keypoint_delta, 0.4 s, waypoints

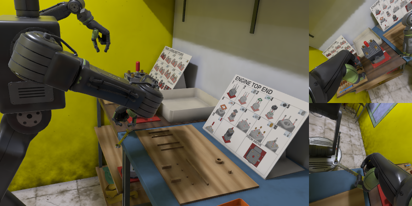R -105 510 1047, 6 100 -2, -97 6 25, 12, tips 17 28 106, 17 66 108, 6 44 74, -10 40 66, -22 39 60. L -242 217 1278, 0 100 0, -93 0 -36, 10, tips 15 -29 124, 15 -65 126, 6 -44 74, -10 -40 66, -22 -39 60. Base. Camera 559, 2 35 94, 100 -4 0

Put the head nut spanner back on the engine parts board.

R498505499509499502500501503t500501500i500499499m500500500r500500500l500500501 L500500500504500502496500499t500500500i500500500m500501499r500501499l500500500 B500500500
